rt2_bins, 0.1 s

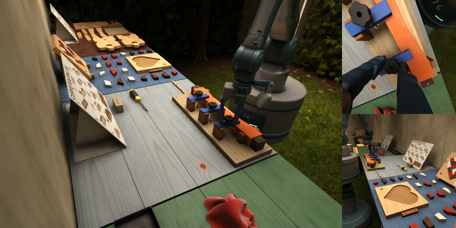R 381 9 103, 0 0 -100, -40 92 0, 35. Base. Camera 1054 260 597, -62 -53 -58, -66 75 3

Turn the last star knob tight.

0 130 128 128 128 129 97 255 128 128 128
